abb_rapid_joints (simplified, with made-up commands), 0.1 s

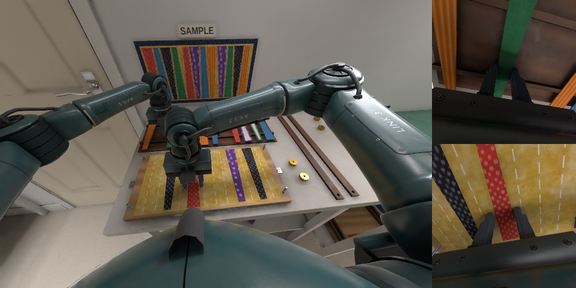R joints 95 12 -99 109 -87 81 -81, 338 25 35, -1 1 -100, -4 -100 -1, 36. L joints 84 18 -84 62 -97 90 -138, 580 113 25, 1 0 -100, -3 -100 0, 24. Torso joints 338. Base. Head -8 45. Camera 110 -11 418, 70 -10 -71, -14 -99 0
T_ROB_R: MoveAbsJ [95.3,11.7,-98.7,109.4,-87.3,80.7,-80.8], v10, fine, tool0;
T_ROB_R: g_MoveTo 36.3;
T_ROB_L: MoveAbsJ [83.7,18.2,-84.0,62.3,-97.2,90.4,-137.8], v10, fine, tool0;
T_ROB_L: g_MoveTo 24.3;
Set_torso [337.9];
Set_base [0.0,0.0,0.0];
Set_head [-8.0,44.9];

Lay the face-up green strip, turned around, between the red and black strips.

T_ROB_R: MoveAbsJ [97.1,13.8,-96.8,110.0,-85.0,82.4,-82.4], v100, fine, tool0;
T_ROB_L: MoveAbsJ [84.2,18.2,-83.8,62.5,-97.0,91.0,-137.7], v20, fine, tool0;
T_ROB_L: g_MoveTo 20.4;
Set_base [0.0,-0.1,0.0];
